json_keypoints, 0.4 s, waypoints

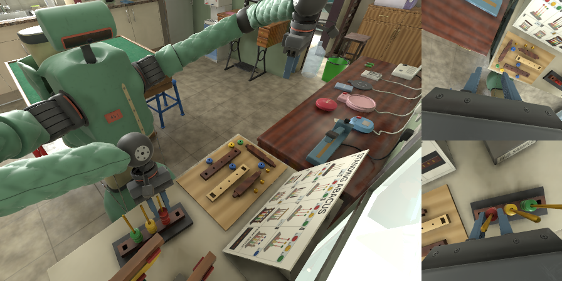R 594 -210 110, 35 -12 -93, -32 -95 0, 26. L 717 330 364, 0 0 -100, 0 -100 0, 44. Camera 876 -355 675, -41 58 -70, 81 58 0
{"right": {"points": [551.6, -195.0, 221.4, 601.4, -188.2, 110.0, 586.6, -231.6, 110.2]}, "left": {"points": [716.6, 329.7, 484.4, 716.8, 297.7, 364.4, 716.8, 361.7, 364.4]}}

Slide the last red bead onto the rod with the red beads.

{"right": {"points": [551.2, -195.4, 213.5, 597.2, -200.3, 102.3, 590.6, -220.0, 102.3]}, "left": {"points": [716.9, 329.4, 484.2, 716.7, 297.5, 364.2, 716.7, 361.5, 364.3]}}
